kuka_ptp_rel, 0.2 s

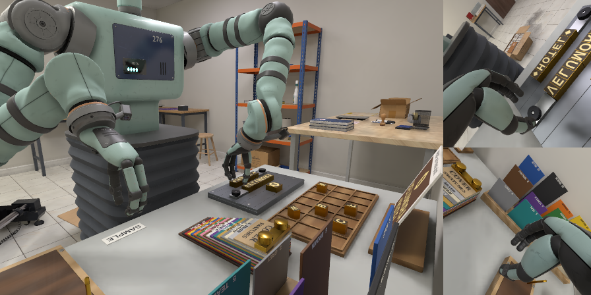R joints 5 34 -11 135 55 -111 68, 381 -251 142, 0 0 -100, 100 0 0, 33, tips 12 16 104, 18 62 105, 4 62 105. L joints 102 22 -131 91 -52 67 19, 325 99 73, 1 0 -100, 99 -16 1, 36, tips 13 -15 104, 20 -64 105, 5 -63 105. Torso joints 318. Base. Camera 714 -420 303, -64 74 -22, 76 65 0

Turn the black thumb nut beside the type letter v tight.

R: GRIP(33.8)
L: PTP_REL {A1 3.92, A2 5.33, A3 0.51, A4 3.39, A5 1.03, A6 2.59, A7 -0.77}
L: GRIP(36.3)
